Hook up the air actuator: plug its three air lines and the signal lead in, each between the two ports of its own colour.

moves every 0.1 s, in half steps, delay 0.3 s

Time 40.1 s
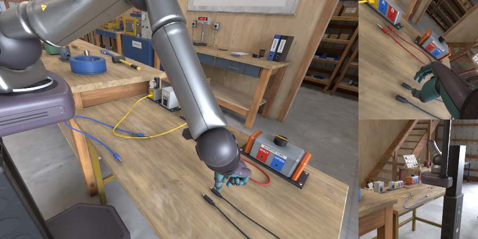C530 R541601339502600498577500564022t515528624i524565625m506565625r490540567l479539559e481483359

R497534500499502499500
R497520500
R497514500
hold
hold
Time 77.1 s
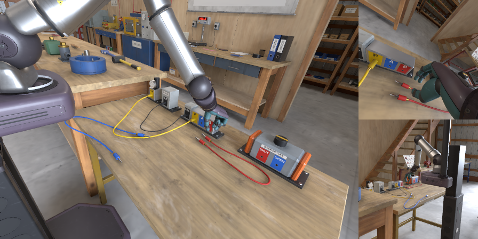C530 R545597407497600506587499550022t515528624i524566625m507566625r490540566l478539560e471475394

hold
hold
hold
hold
hold
R497500500
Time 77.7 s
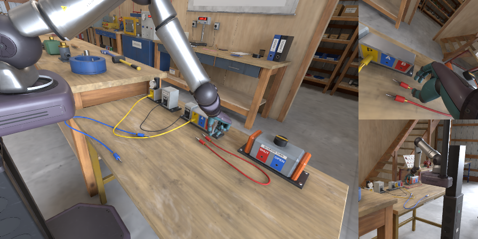C530 R546600407497600506586500551022t515528624i524566625m507566625r490540566l478539560e473478393

hold
hold
R497498500
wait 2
R496504507500496500500
R490514518500490500500
R490530521500488500500
R492544514
R496546504500496500500
R497540500t500501500i500499500m500497500
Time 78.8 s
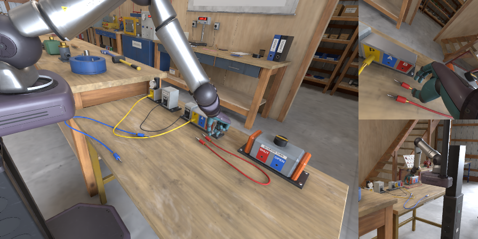C530 R545601409496600506584500554022t515528624i524566625m507566625r490540566l478539560e473480394

R499526499t500504500i500496500m500495500
R497518500m500495500
R497508500t500504500i500496500m500494499
R497504500t500503500i500496500m500494499
Rt500503500i500496500m500495500
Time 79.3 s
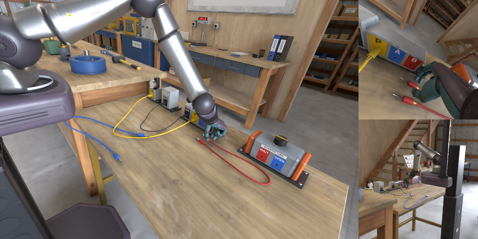C530 R545610410496600506583500556020t515529624i524565625m507563626r490540566l478539560e476486395

Rt500499500i500496500m500501500
hold
Rt500507498i499498499m499497499l501500499
Rt501515496i499496498m499493498r500501498l501500497
Rt502519494i499494497m499491497r500500497
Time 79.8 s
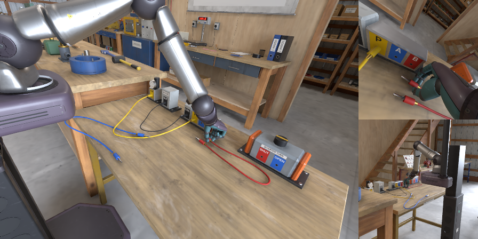C530 R545611410496600506583500556011t515532625i524559625m507558625r490540566l478539560e476487395

R499490499t502515495m500493497
R500478497t502516495i498492498m500493497r500500497l501500497
R501454493500504500500m500492497r500500497
R500432486501512499500i498492497
R504414470506524494500t502517494i499490497m499491496r500500497l500500498
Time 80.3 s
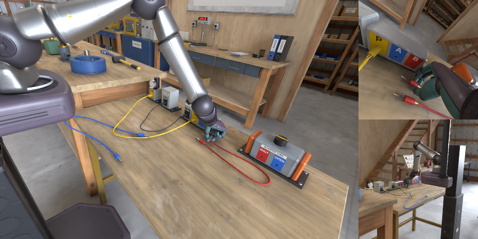C530 R545611410496600506583500556008t515534624i524559625m506557625r490540563l479539557e476487395

R506408452511538489500t502518494l500500498
R510416436518548484500m499490496r500501497
R511432426524554484500t502519493i498490496m500490495l500501498
R514450421527556484500i498489496
R517462418530556484500t502520493r500501499e493494507
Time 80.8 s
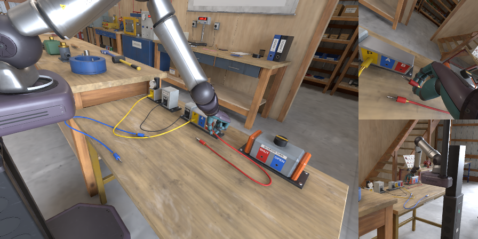C530 R546596406500600510589495544008t515535624i524559626m506557625r490540559l479539553e471475392

R518472417531554486500e501504504
R518480417533554487500r500501499l500501499
R521490417535554490500
R521498417535554493500
R525506418538552496500m498489495r499501499l500501500
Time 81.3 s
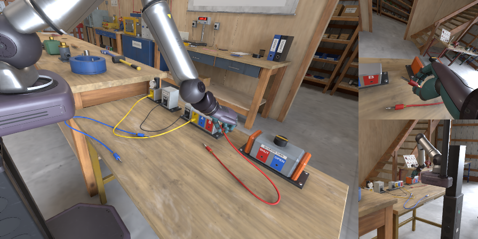C530 R550584389520594526598479500007t515535624i525558625m507557626r490541557l479540552e468469392

R530512419540550497500
R534524421538550501500
R538534425537550506500
R544542439530544510500
R545548455521536510500
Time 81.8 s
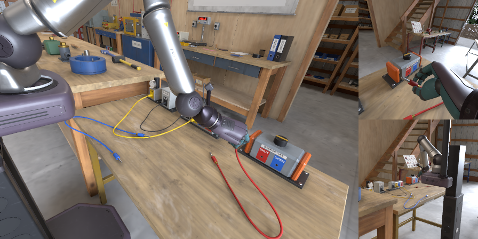C530 R557584371539583540587482455007t515535624i525558625m506557626r490542556l478542551e473473384

R538544476511522508500
R525532492
R513516499501504501500
hold
hold
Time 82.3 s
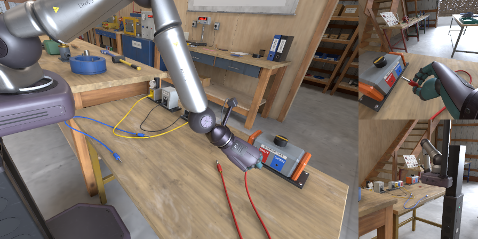C530 R567593358547577544569499428007t515535624i525558625m505556626r490542556l478542551e480482375

hold
hold
R503508503487502513500
R508518508476504527500
R514522517467504538500
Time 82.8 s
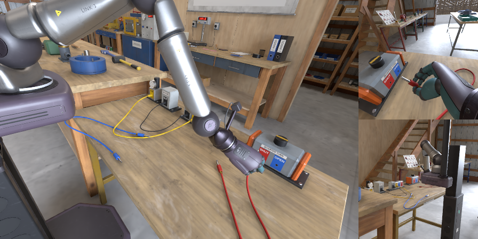C530 R569596358547577544568500426007t515535624i525558625m505556626r490542556l478542551e481484375

R517522520463506542500
R523516523460508545500
R524514527459508547500e503564554
R524508527462506541500e508564528
R523504523467506535500e514566508
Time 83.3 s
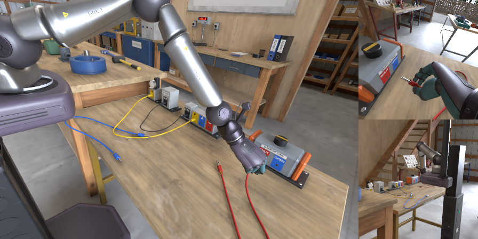C530 R572601360524595522565501424007t515535624i525558625m505556626r490542556l478542551e480491389

R517500517477504525500e513558504
R510500513484504518500e508546500
hold
hold
hold
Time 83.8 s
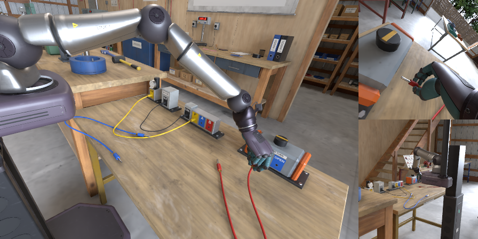C530 R576603364500600500562500422007t514535624i525558625m505556626r490542556l478542551e481502393

hold
hold
R503496503499500501500
R506496506
R507498507
R507498510499500501500
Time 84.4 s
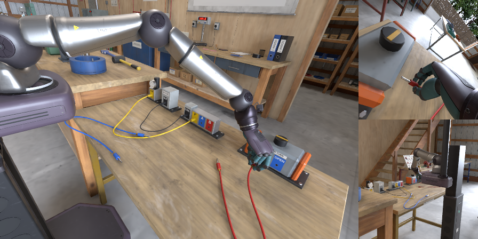C530 R576603365498600497561499421007t514535624i525558625m505556626r490542556l478542551e482505393

R507498510
R508496508499500501500
R507498507
R507498507
R506498508
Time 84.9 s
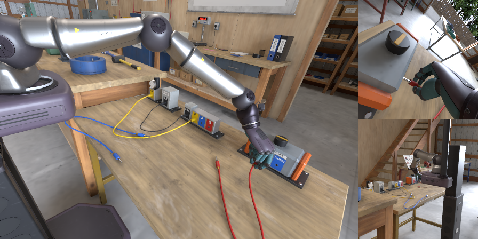C530 R578603367496600496561499421007t514535624i525558625m505556626r490542556l478542551e483508392

R506498508
R506498508
R506498508
R507498507
R506498506
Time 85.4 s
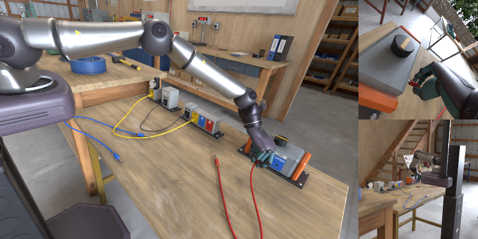C530 R580603369496600496561499421007t514534624i525558625m505557626r490542556l478542551e483510391

hold
R500496503
hold
hold
Rt503518494i497492497m500491495r500500501
